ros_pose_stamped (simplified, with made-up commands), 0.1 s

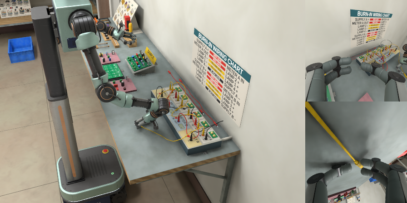R 312 -306 8, -40 43 -81, -90 -33 28, 18, tips 0 -18 129, 12 17 130, -12 17 131. L 423 147 323, 77 -54 -33, -57 -82 0, 18, tips 0 18 130, 12 -17 130, -12 -17 130. Base. Camera -89 -1645 1197, 27 76 -59, 94 -33 0
right_pose: {position: {x: 0.3120, y: -0.3061, z: 0.0078}, orientation: {x: -0.755, y: 0.577, z: 0.307, w: 0.051}}
right_gripper: {position: 0.0178}
right_thumb: {thumb_x: 0.0000, thumb_y: -0.0177, thumb_z: 0.1291}
right_index: {index_x: 0.0115, index_y: 0.0173, index_z: 0.1304}
right_middle: {middle_x: -0.0115, middle_y: 0.0171, middle_z: 0.1306}
left_pose: {position: {x: 0.4232, y: 0.1474, z: 0.3229}, orientation: {x: 0.777, y: -0.245, z: 0.552, w: 0.175}}
left_gripper: {position: 0.0182}
left_thumb: {thumb_x: 0.0000, thumb_y: 0.0182, thumb_z: 0.1297}
left_index: {index_x: 0.0115, index_y: -0.0171, index_z: 0.1304}
left_middle: {middle_x: -0.0115, middle_y: -0.0171, middle_z: 0.1304}
base: {forward: 0.0000, left: 0.0000, turn_left: 0.000}

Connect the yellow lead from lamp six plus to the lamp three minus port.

right_pose: {position: {x: 0.3109, y: -0.3070, z: 0.0033}, orientation: {x: -0.755, y: 0.578, z: 0.305, w: 0.050}}
right_gripper: {position: 0.0183}
right_thumb: {thumb_x: 0.0000, thumb_y: -0.0181, thumb_z: 0.1295}
right_index: {index_x: 0.0115, index_y: 0.0179, index_z: 0.1306}
right_middle: {middle_x: -0.0115, middle_y: 0.0167, middle_z: 0.1302}
left_pose: {position: {x: 0.4225, y: 0.1477, z: 0.3231}, orientation: {x: 0.777, y: -0.246, z: 0.553, w: 0.174}}
left_gripper: {position: 0.0185}
left_thumb: {thumb_x: 0.0000, thumb_y: 0.0187, thumb_z: 0.1292}
left_index: {index_x: 0.0115, index_y: -0.0170, index_z: 0.1306}
left_middle: {middle_x: -0.0115, middle_y: -0.0170, middle_z: 0.1307}
base: {forward: 0.0000, left: 0.0001, turn_left: 0.000}
